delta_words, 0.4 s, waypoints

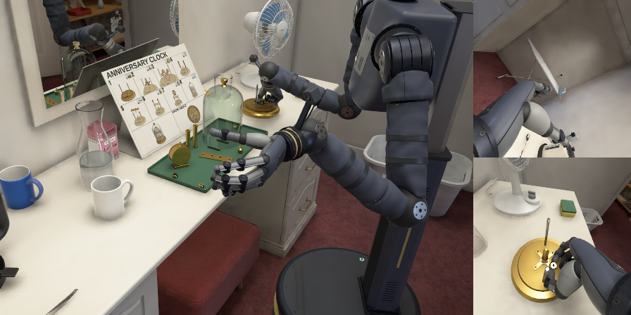R 141 721 1671, -37 90 24, 74 12 67, 5, tips 18 32 106, 18 61 108, 6 43 67, -10 41 60, -22 40 55. L -12 383 671, -99 -12 -11, -10 -10 99, 96, tips 15 12 123, 21 -106 124, 4 -106 125, -13 -107 122, -28 -104 102. Camera 762, 3 51 86, 100 -5 0

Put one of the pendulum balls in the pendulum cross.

R down 7 tipaway 0 close 3t500502499i501498498m500500500r500500500l500500500 L right 0
